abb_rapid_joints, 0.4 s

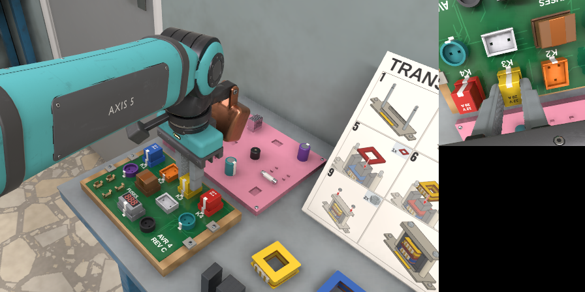R joints -19 -17 121 0 74 21, 457 136 53, 1 0 -100, 4 100 0, 21. Camera 116 -242 541, 57 52 -63, 70 -71 4
MoveAbsJ [-19.0,-16.6,121.4,0.0,74.4,21.4], vmax, fine, tool0;
g_MoveTo 20.5;

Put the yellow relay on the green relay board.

MoveAbsJ [-19.0,-16.5,121.4,0.0,74.7,21.4], vmax, fine, tool0;
g_MoveTo 0.0;
